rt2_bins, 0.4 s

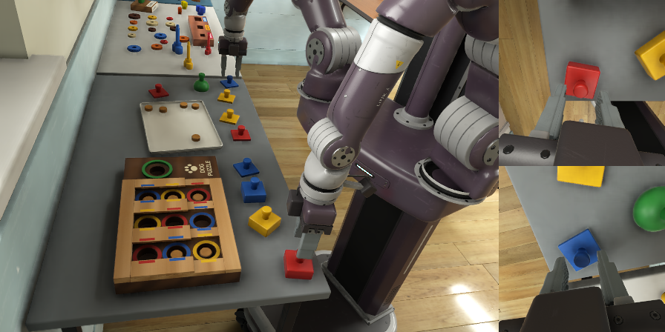R 56 -666 48, 0 1 -100, 93 -37 0, 40. L 318 115 78, 0 0 -100, -50 -87 0, 40. Base. Camera 701 445 603, -46 -65 -60, -86 50 12

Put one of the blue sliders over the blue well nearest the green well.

0 128 128 115 128 128 128 147 128 128 128 128 128 128 146 128 128 128
